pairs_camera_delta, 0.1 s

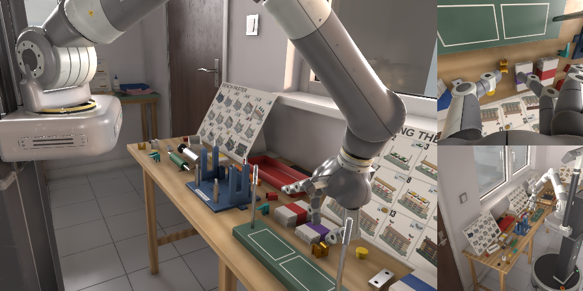R 233 177 691, -12 82 56, -35 -57 75, 31, tips 0 -30 176, 30 119 162, 0 24 178, -30 119 162. Base. Camera 463, 2 -95 -32

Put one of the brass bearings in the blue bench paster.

position x=+1 y=+7 z=-2 rotation rx=+0.3 ry=+0.0 rz=+0.1 grip=-12 thumb thumb_x=+0 thumb_y=+3 thumb_z=-1 index index_x=+0 index_y=+5 index_z=-5 middle middle_x=+0 middle_y=-3 middle_z=-1 ring ring_x=+0 ring_y=+5 ring_z=-5 | base forward=+0 left=+0 turn_left=+0.0
